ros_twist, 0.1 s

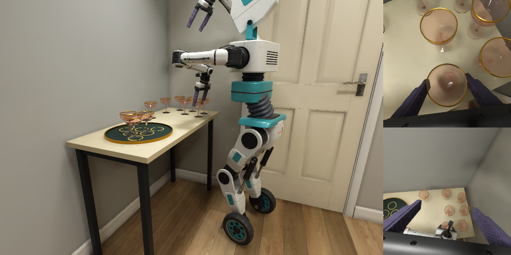R 458 59 1384, 59 7 -80, 7 -100 -4, 128. L 446 35 859, 31 0 -95, 0 -100 0, 89. Base. Camera -525 1229 1114, 63 -73 -28, -76 -66 0

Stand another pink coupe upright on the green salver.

right_twist: {linear: {x: 0.000, y: 0.000, z: 0.000}, angular: {x: 0.00, y: 0.00, z: 0.00}}
right_gripper: {position: 0.128}
left_twist: {linear: {x: 0.001, y: -0.001, z: 0.021}, angular: {x: 0.00, y: 0.00, z: 0.00}}
left_gripper: {position: 0.084}
cmd_vel: {linear: {x: 0.000, y: 0.000}, angular: {z: 0.00}}
